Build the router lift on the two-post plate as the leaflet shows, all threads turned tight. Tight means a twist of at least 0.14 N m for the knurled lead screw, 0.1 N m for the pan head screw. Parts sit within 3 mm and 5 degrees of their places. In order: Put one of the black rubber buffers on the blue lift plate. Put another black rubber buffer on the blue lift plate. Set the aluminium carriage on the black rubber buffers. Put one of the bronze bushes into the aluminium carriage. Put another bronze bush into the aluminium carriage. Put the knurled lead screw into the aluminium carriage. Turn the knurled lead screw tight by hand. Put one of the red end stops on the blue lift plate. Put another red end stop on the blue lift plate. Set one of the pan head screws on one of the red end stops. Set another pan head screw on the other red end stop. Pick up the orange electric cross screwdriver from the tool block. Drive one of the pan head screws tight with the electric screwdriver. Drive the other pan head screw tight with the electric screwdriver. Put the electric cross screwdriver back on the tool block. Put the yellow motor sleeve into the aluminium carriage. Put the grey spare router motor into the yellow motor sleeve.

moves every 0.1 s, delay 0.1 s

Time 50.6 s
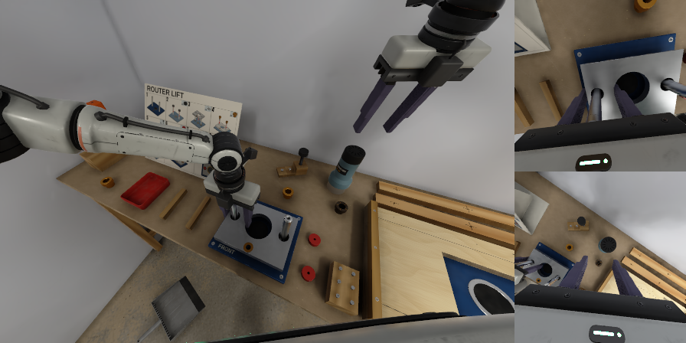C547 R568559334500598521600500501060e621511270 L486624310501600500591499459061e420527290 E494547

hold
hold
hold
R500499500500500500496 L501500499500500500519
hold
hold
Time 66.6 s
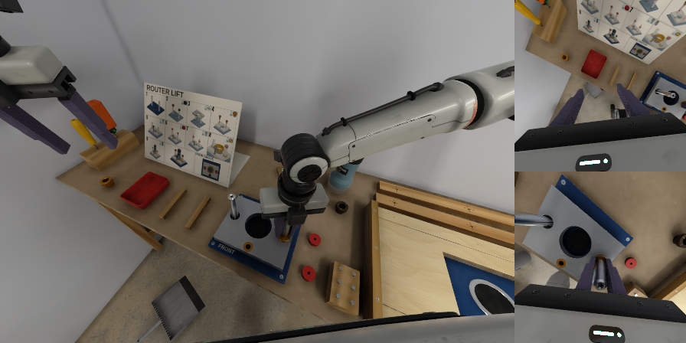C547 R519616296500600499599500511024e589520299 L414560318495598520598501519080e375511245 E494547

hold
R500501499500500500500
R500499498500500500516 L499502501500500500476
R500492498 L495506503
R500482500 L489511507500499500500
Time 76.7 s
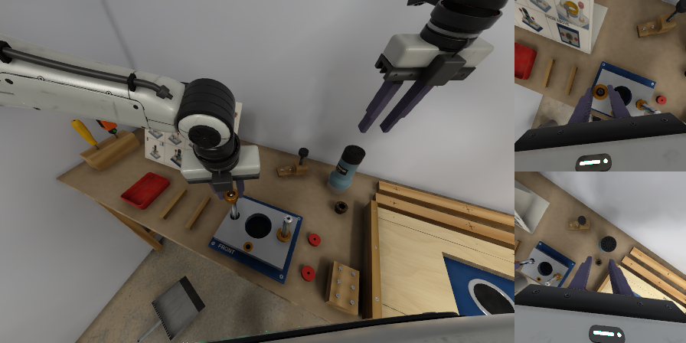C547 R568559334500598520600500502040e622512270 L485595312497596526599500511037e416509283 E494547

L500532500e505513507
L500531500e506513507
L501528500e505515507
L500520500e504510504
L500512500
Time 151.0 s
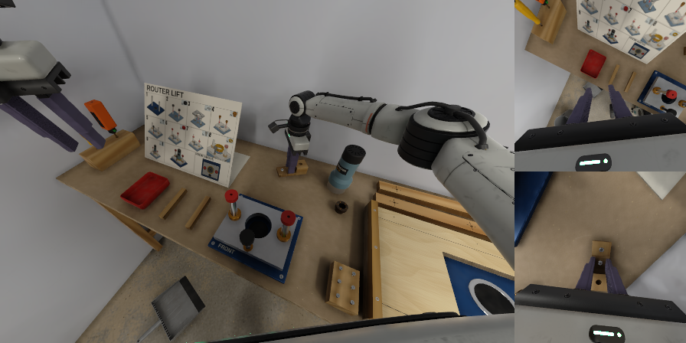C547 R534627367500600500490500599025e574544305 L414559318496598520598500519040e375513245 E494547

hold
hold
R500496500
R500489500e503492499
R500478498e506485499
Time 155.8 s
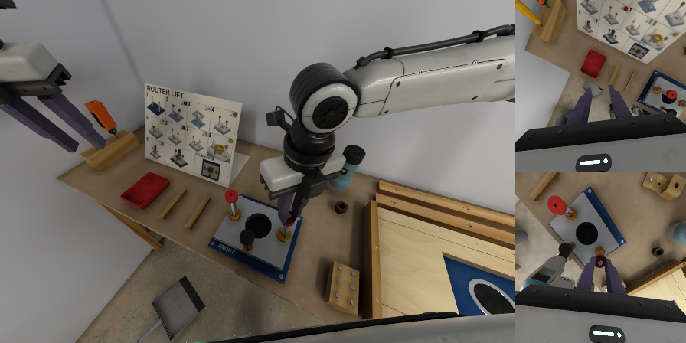C547 R519592296500600500593500536024e594514295 L414559318496598520598500519040e374513245 E494547

R500489500
R505479504501501500500
R514471511502503500500
R524471518502505501500
R532476525503507501500
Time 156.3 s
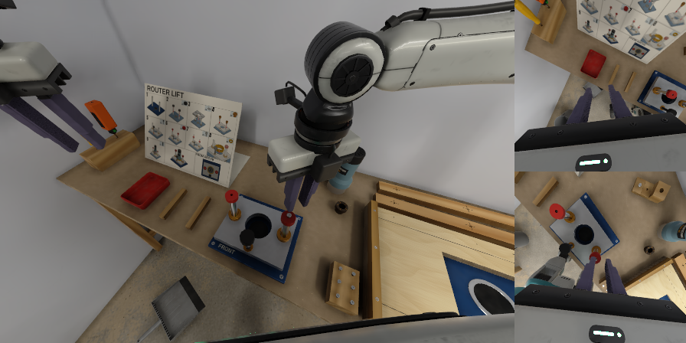C547 R524582299500600502594500534024e597512292 L414559318496598520598500519040e375513245 E494547

R537480529504508501500e530500478
R538481530505508501500
R538482530505508501500
R538482530505508500500
R538482530505508500500
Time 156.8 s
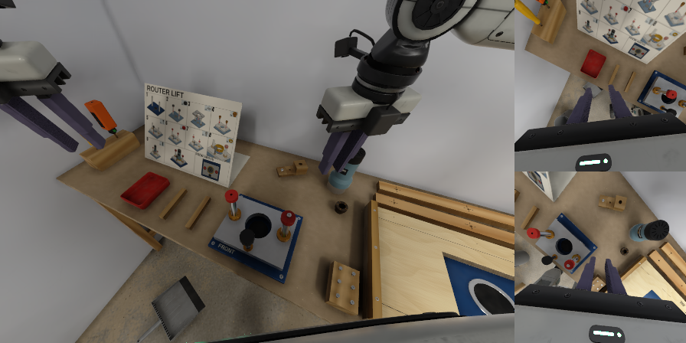C547 R544571315498599510598500519024e613513281 L414559318496598520598500519040e374513245 E494547

R538482530505508500500
R538482530505508500500e511501487
R536482529505508500500e509500489
R530485523504506499500e506500492
R521490516503504499500
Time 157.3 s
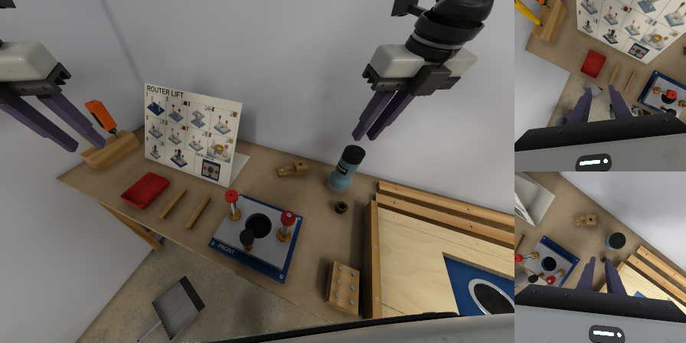C547 R564561331499598519600500504024e621515273 L414559318496598520598500519040e374513245 E494547

R511495510502503500500
R504498504
hold
hold
hold
hold
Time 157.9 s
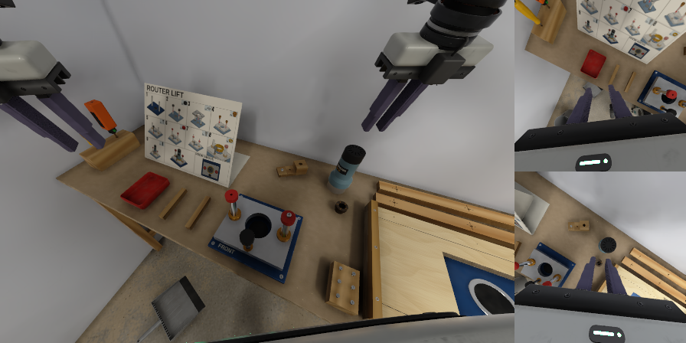C547 R568558334500598521600500501024e622515272 L414559318496598520598500519040e375513245 E494547

B497500503
B488500512
B475499525
L499499497 B462499538
R499498497 B451498549
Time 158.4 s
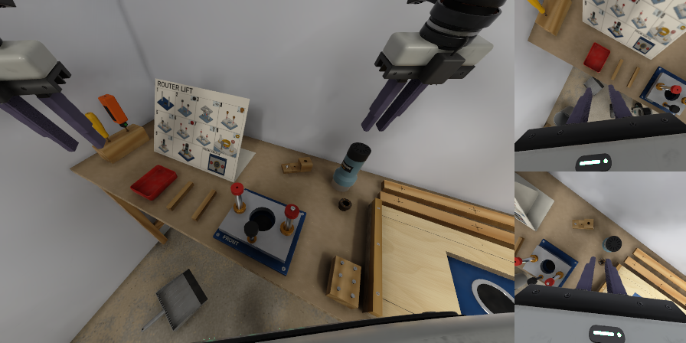C547 R568559334500598520600500501024e622515271 L414559318496598520598500519040e375513249 E494547

R499499499 L499499498 B444497557
B440497562
R500500500 L500499499 B438497563
B439496562
B443496558
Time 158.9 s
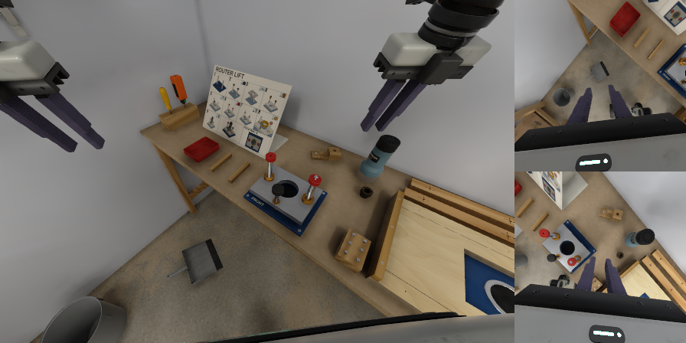C547 R568558334500598521600500501024e622515272 L413559318497598520598499519040e375513245 E494547

B451497551
R501501501 B460498541
R501501501 L501501502 B472499529
B485500516
R502501501 L502501503 B498500505
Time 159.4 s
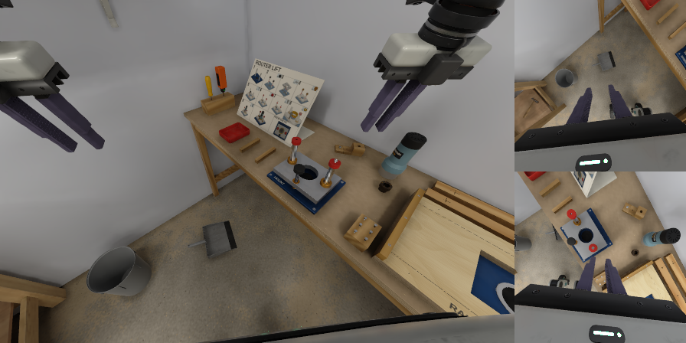C547 R568558334500598521600500501024e622515273 L414558318497598521598499519040e374513247 E494547

B510500500
B521500499
R499501502 B531500499
B540500500
B549500500
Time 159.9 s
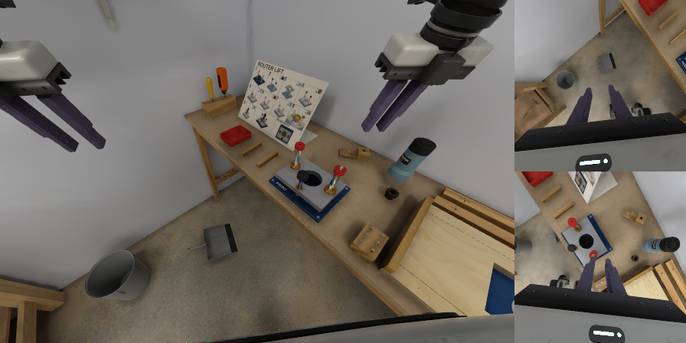C547 R568558334500598521600500501024e622515270 L414559318496598520598500519040e375513243 E494547

B556500500
B561500500
B564500500
B565500499
B565500499
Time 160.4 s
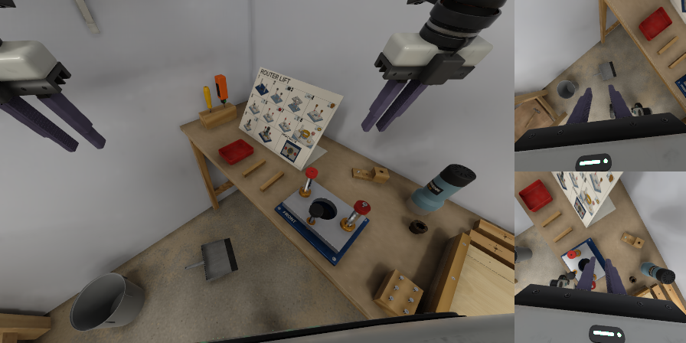C547 R568559334500598521600500501024e622515272 L414559318496598520598500519040e375513245 E494547

B563500500
B559500500
B552500500
B545500500
B536500500
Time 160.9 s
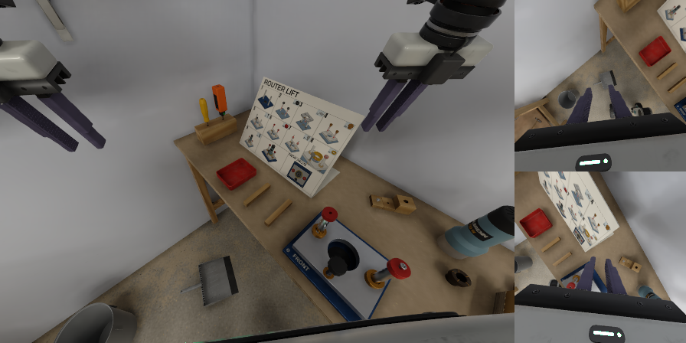C547 R568559334500598521600500501024e622515271 L414559318496598520598500519040e375513245 E494547

B526500500
B515500500
B505500499
B500500493
B500500484
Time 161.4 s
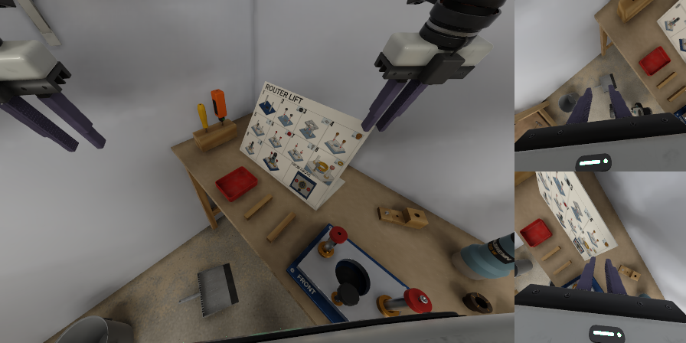C547 R568559334500598521600500501024e622515272 L414559318496598520598500519040e375513245 E494547

B502500474
R501501501 B503500464
R502500500 L501500501 B503500455
B503500448
B503500441
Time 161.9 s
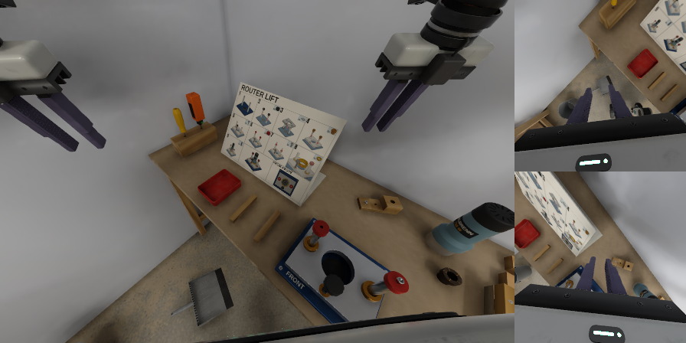C547 R569558334500598521600500501024e621515274 L414559318496598520598500519040e374513243 E494547

B504500434
B504500429
L501500501 B504500425
R501500499 B504500422
B505500421
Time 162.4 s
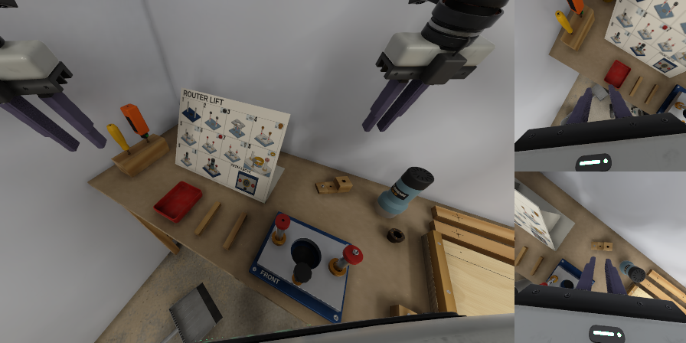C547 R569558334499598521600500501024e620515275 L414559318496598520598500519040e374513242 E494547

B505499421
B504499422
B504500424
B504500428
R499500500 B504500433
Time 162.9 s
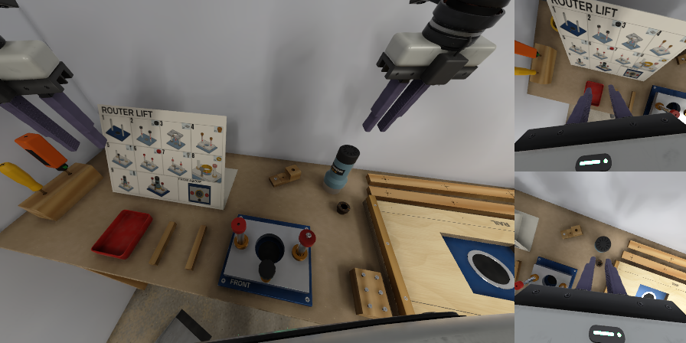C547 R569558334499598521600500501024e620515274 L414559318496598520598500519040e374513242 E494547

B503500439
L500500499 B503500446
B503500453
R499500500 B502500462
L499500500 B502500471
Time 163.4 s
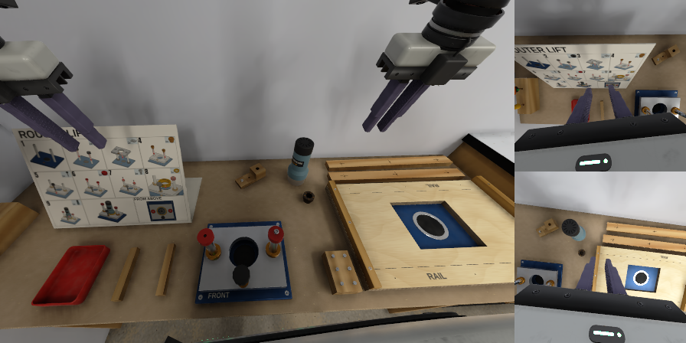C547 R569559334499598521600500501024e622515271 L414559318496598520598500519040e375513246 E494547

R499500500 B501500481
B500500491
R499500501 L499500499
hold
R499500500
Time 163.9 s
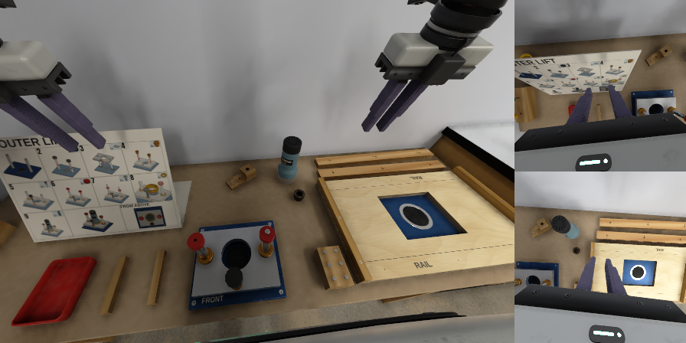C547 R568559334499598521600500501024e622515272 L414559318496598520598500519040e375513246 E494547

hold
hold
hold
L507502503499499500485
L515504508
L528508514498498500500
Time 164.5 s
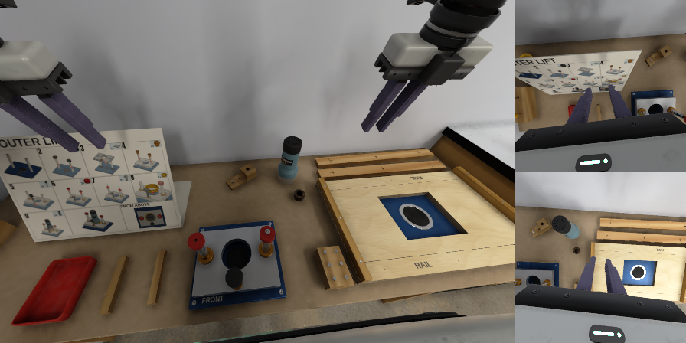C547 R568559334500598521600500501024e622515272 L415559318496598520598500520040e375512246 E494547

L539511519496497499500
L545512522496497499500
L546513523496497499500e533491536
L547513523497496498500e536493535
L547514523497496498500e538498534
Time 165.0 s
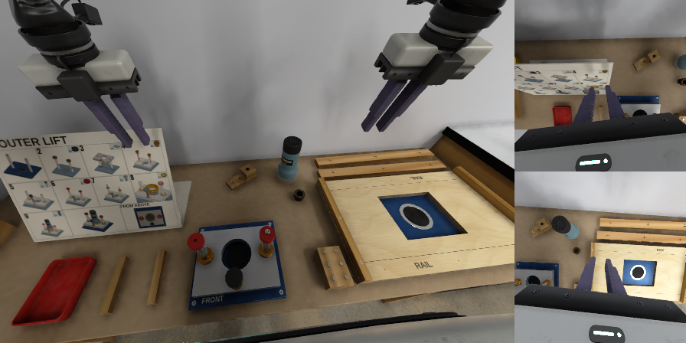C547 R568559334500598521600500501024e622515272 L435565328496599513597501525025e389508264 E494547

L543521521497497499500e535505531
L538530519497497499500e533510528
L533538516498497499500
L529543514498498499500
L527545514498498498500
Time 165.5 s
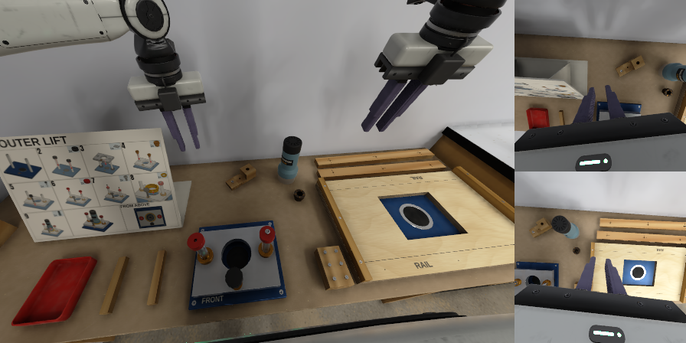C547 R568559334500598521600500501024e622515272 L458578339497600506595501531025e408511281 E494547

L526545514
L526545513499498499500e527523516
L526545513498498499500e530524514
L524545512499498499500e529526512
L519543510499499499500
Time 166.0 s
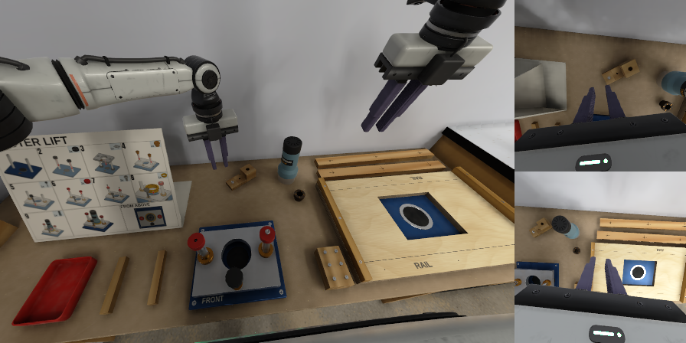C547 R568559334500598521600500501024e622515272 L473604347499600501594501535025e424525291 E494547

L511533506
L505521503
L501509501
L500502500
hold
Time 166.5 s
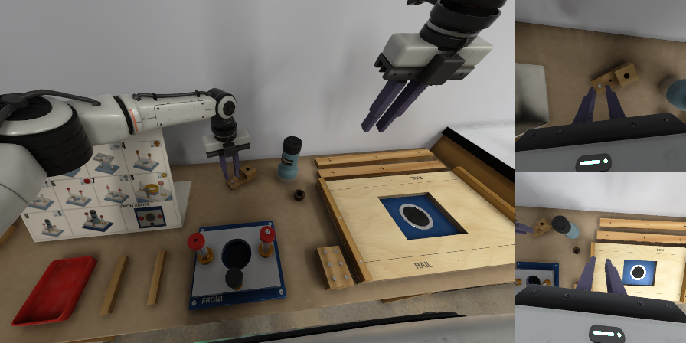C547 R568559334500598521600500501024e622515272 L478619349500600500594500535025e432535293 E494547

L500500500
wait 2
L500503500
L499508501
L499514501
L500517501
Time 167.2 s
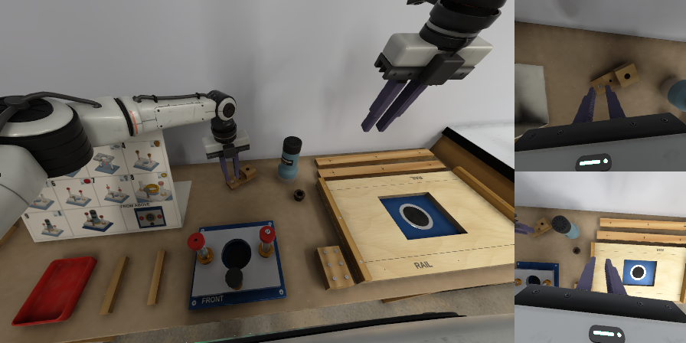C547 R568559334500598521600500501024e622515272 L478621350500600500594500535025e432537293 E494547

L500514501
L500510501
hold
hold
L500500500
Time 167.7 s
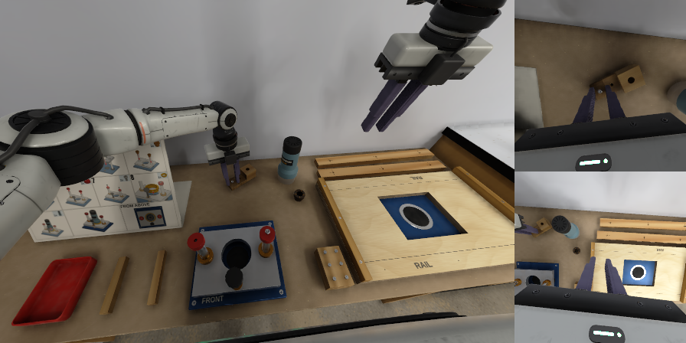C547 R568559334500598521600500501024e622515272 L478627350500600500594500535025e433540293 E494547

hold
hold
L500500500500499500475
hold
L500500500500500500500
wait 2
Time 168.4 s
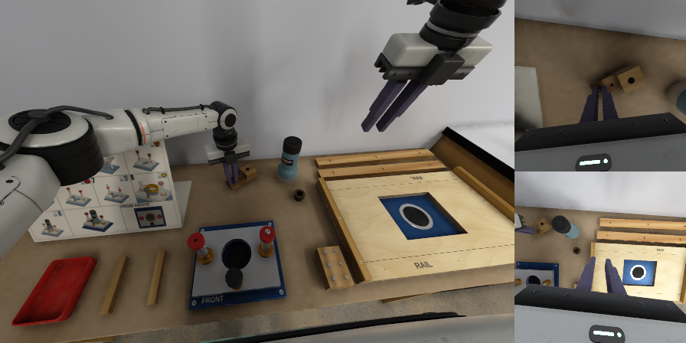C547 R568559334500598521600500501024e622515272 L478627350500600500593500536009e433540293 E494547

hold
L500496500
L500489500
L499476497e494484499
L498462493500501500500e488475497
L497459481500502500500e479470494
L496466465499504500500e471470490
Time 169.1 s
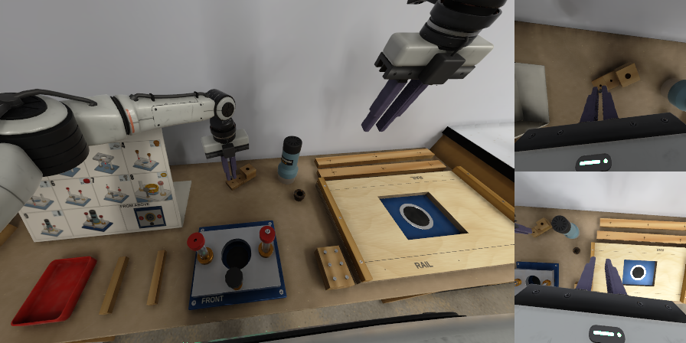C547 R568559334500598521600500501024e622515272 L478614348500600501594500535009e427530292 E494547

L494473455499505500500
L493476451499505500500
L493477450499505500500
L493478449498505500500
L493477450498506500500e477481483
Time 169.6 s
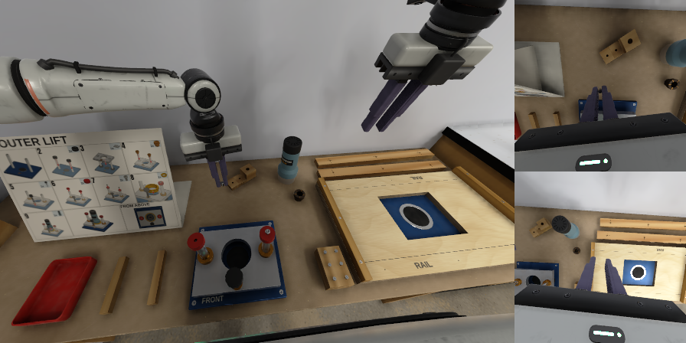C547 R568559334499598521600500501024e622515272 L474600323500600501597500526009e409518284 E494547

L493477450498506500500e480480482
L494477450499505500500
L494478450499505500500
L493481451499505501500
L493487452499505501500
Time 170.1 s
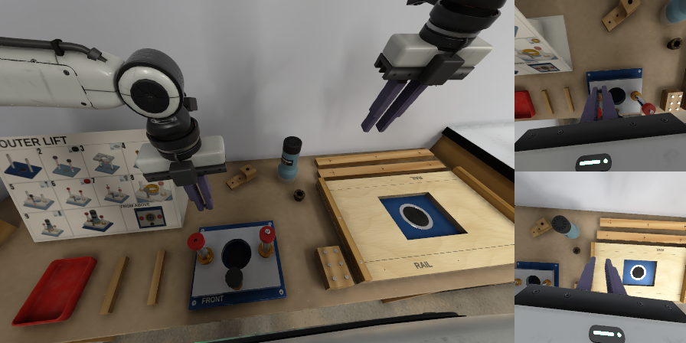C547 R568559334499598521600500501024e622515272 L471587296500600501599499516009e398509273 E494547

L495498462498504500500
L498509480e496500497
L500512493499501500500
hold
hold
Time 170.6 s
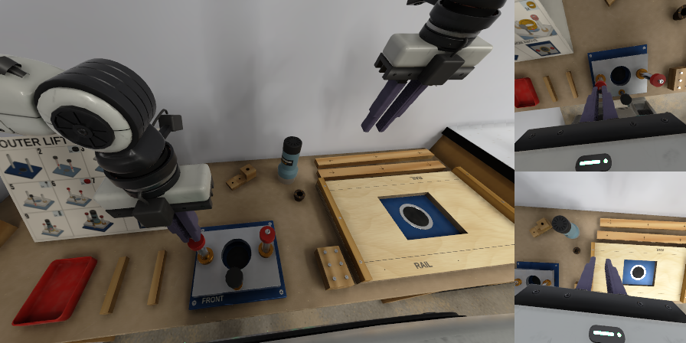C547 R568559334500598521600500501024e622515272 L469589282500600500599500511009e396508271 E494547

hold
hold
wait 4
L501501501
L501502502
L501504501
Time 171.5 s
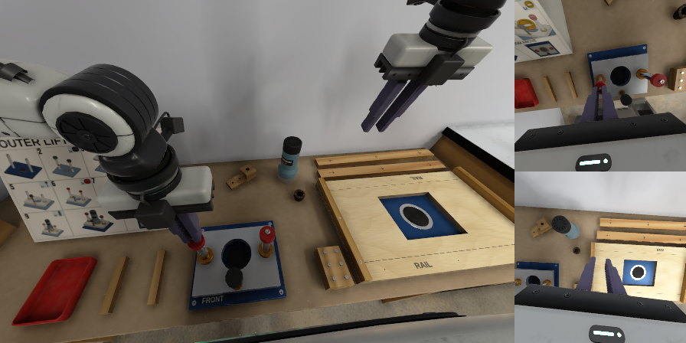C547 R568559334500598521600500501024e622515272 L469589283500600500599500511009e396509272 E494547

L500505500
L500505499
L500505500
L500500500
hold
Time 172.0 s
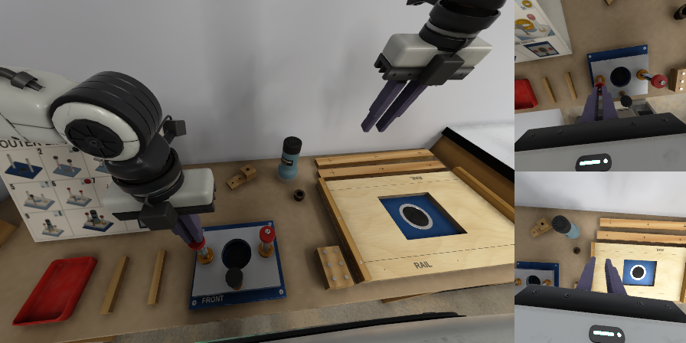C547 R568559334500598521600500501024e622515272 L469590283500600500599500511009e396509272 E494547

hold
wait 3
L499500500
hold
L499501499
L500501499
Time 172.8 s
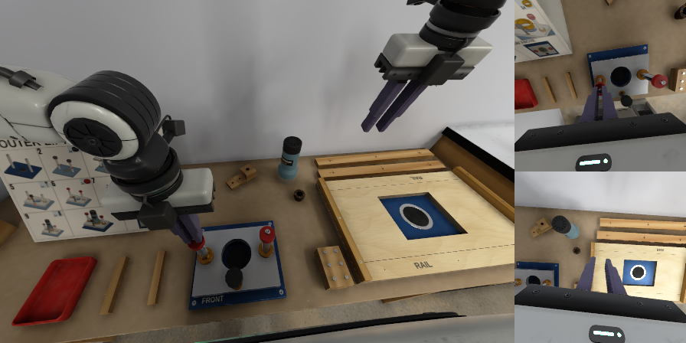C547 R568559334500598521600500501024e622515272 L469590283500600500599500511009e396509272 E494547

L501501500
hold
hold
L501501501
L500501501
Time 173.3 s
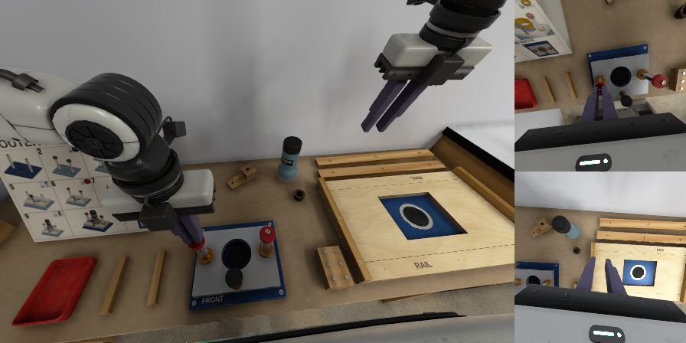C547 R568559334500598521600500501024e622515272 L469590283500600500599500511009e396509272 E494547

hold
hold
L499500500
hold
hold
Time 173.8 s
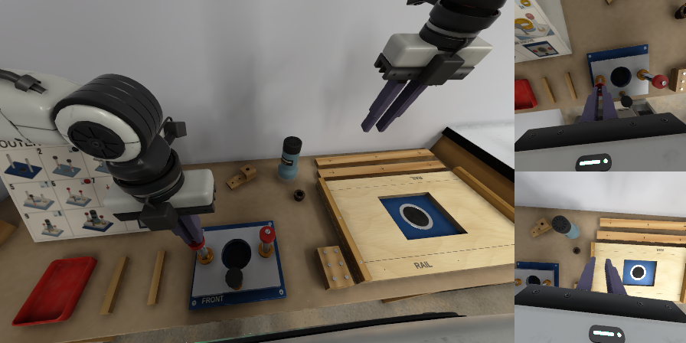C547 R568559334500598521600500501024e622515272 L469591283500600500599500511009e396510272 E494547

L500500499
hold
L501500500
hold
hold
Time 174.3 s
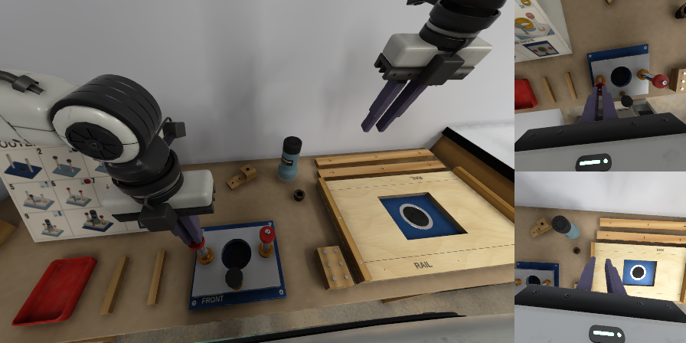C547 R568559334500598521600500501024e622515272 L469591283500600500599500511009e396510272 E494547

hold
L500499500
L500497500
L500496500
L500496500
hold
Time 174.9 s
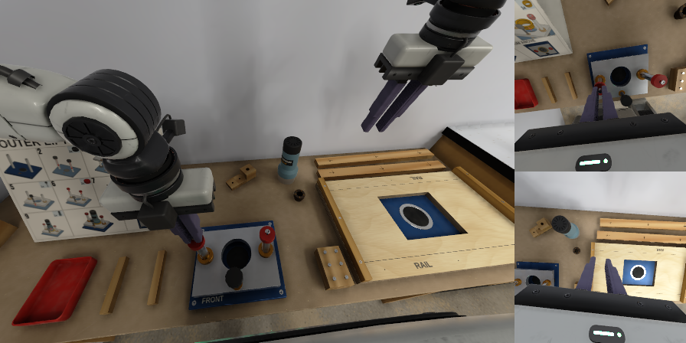C547 R568559334500598521600500501024e622515272 L469589283500600500599500511009e396509272 E494547

hold
L500500500
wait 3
L499501500
L499502500
L500503500
L500504500
L500504500
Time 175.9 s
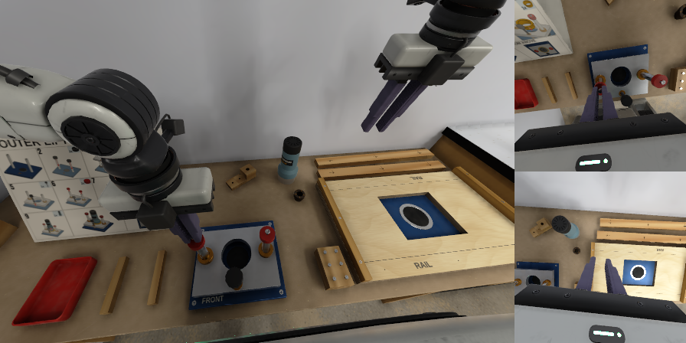C547 R568559334500598521600500501024e622515272 L469590283500600500599500511009e396509272 E494547

L500504500
L500504500
L500503500
hold
hold
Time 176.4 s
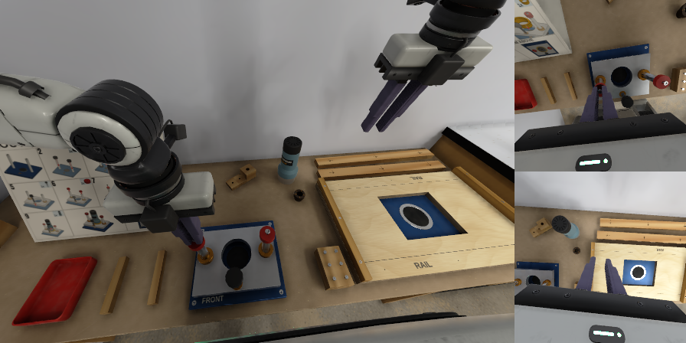C547 R568559334500598521600500501024e622515272 L469592283500600500599500511009e396510272 E494547

L500500500
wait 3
L500500500500500500540
L500500500500500500540
L500500500500500500540
L500500500500500500540
L500500500500500500536
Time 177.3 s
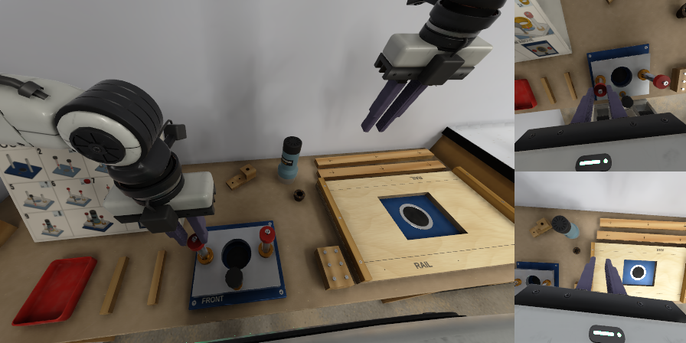C547 R568559334500598521600500501024e622515272 L469592283500600500599500511041e396510272 E494547

hold
hold
hold
L500497500
L500490500
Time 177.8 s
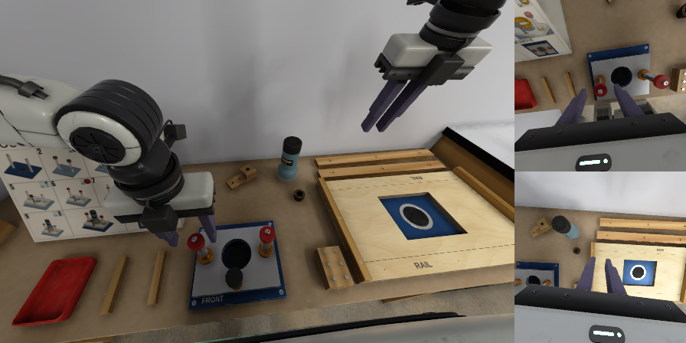C547 R568559334500598521600500501024e622515272 L469591283500600500599500511066e396510272 E494547

L495482501500498500500
L481476502501495500500
L465477503501491500500
L453484503502487500500
L447491504502485501500
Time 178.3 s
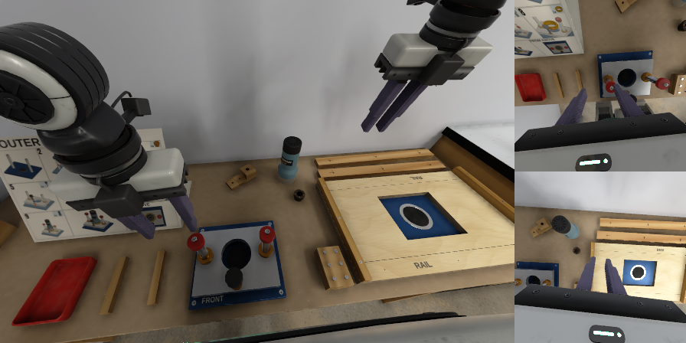C547 R568559334499598521600500501024e622515272 L458581284500600502598500521066e388509264 E494547

L446494504502485502500e468514458
L445494504502485502500e472516457
L445494504502485502500e476518458
L445494504502485502500
L445493505502485502500
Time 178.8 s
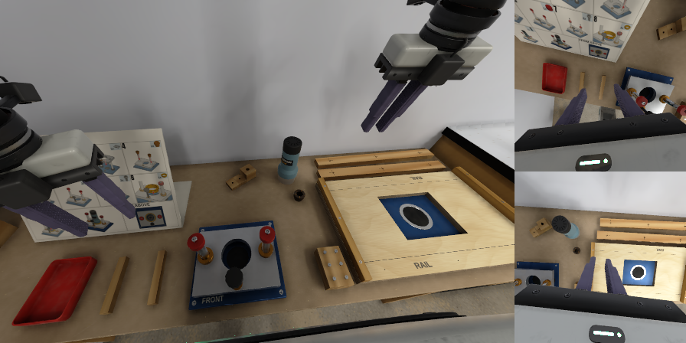C547 R568559334499598521600500501024e622515272 L426577286498600506586499550066e369520236 E494547

L444494504502485503500
L444494504502485503500
L444493504502485503500
L444493505502485503500
L444493505502485503500
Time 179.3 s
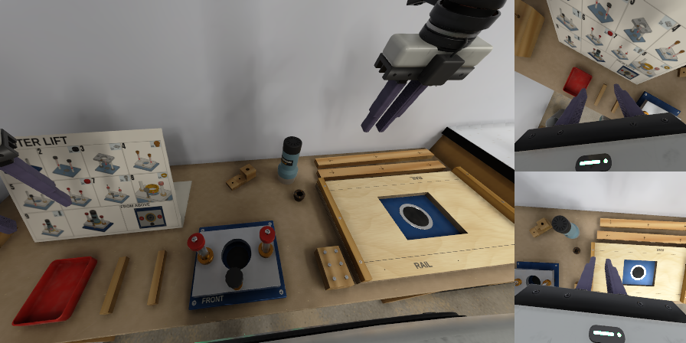C547 R568559334499598521600500501024e622515272 L398574288493599508571499570066e365529223 E494547

L444493504502485503500
L444494504501485504500
L443494504501485504500
L443493505501485503500
L444493504501485503500
